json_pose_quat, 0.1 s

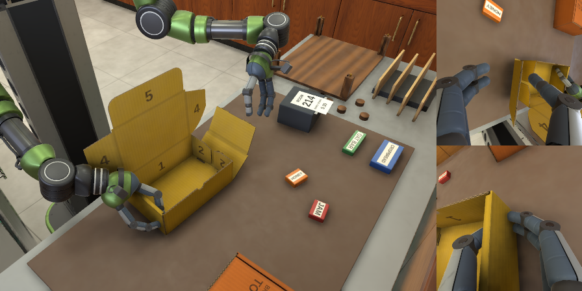R 549 -51 49, 71 31 -63, 12 -94 -32, 6, tips 0 -14 144, 12 5 143, -12 12 146. L 509 320 159, 38 -44 -81, 8 -86 51, 60, tips 0 39 146, 12 -38 147, -12 -38 146. Base. Camera 996 -258 733, -54 49 -68, 67 74 0
{"right": {"position": [0.549, -0.051, 0.049], "rotation": [0.175, -0.903, 0.012, -0.391], "gripper": 0.006, "thumb": [0.000, -0.014, 0.144], "index": [0.012, 0.005, 0.143], "middle": [-0.012, 0.012, 0.146]}, "left": {"position": [0.509, 0.320, 0.159], "rotation": [0.251, 0.947, 0.091, 0.178], "gripper": 0.060, "thumb": [0.000, 0.039, 0.146], "index": [0.012, -0.038, 0.147], "middle": [-0.012, -0.038, 0.146]}, "base": [0.000, 0.000, 0.000]}

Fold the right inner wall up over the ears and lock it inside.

{"right": {"position": [0.549, -0.050, 0.049], "rotation": [0.176, -0.903, 0.011, -0.391], "gripper": 0.000, "thumb": [0.000, -0.001, 0.138], "index": [0.012, -0.010, 0.135], "middle": [-0.012, 0.006, 0.144]}, "left": {"position": [0.510, 0.325, 0.139], "rotation": [0.273, 0.941, 0.090, 0.178], "thumb": [0.000, 0.040, 0.145]}}
